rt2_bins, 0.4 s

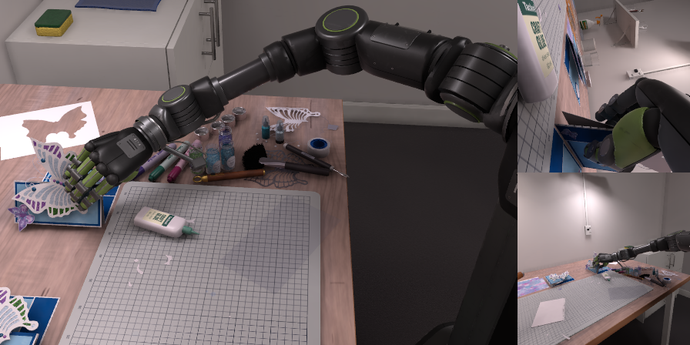R 533 -533 53, 66 -33 -68, 73 51 46, 28, tips 16 28 114, 25 72 114, 7 72 115, -11 73 111, -28 73 99. Camera 780 186 676, -50 -59 -63, -76 65 0

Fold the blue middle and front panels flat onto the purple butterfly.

0 117 135 134 124 142 133 167 128 128 128 128 128 128 128 128 128 128 128 128 128 128 128
